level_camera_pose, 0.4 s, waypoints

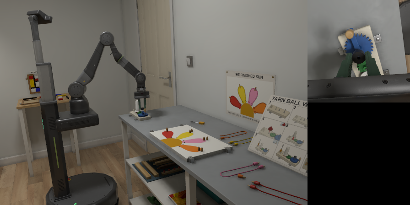R -112 462 1908, 0 100 -1, -99 0 -17, 26. Base. Camera 551, -1 22 98, 100 6 0
R472616727500600499401500483026 B500500500

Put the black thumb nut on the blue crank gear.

R472617727500600499401500483018 B500501500
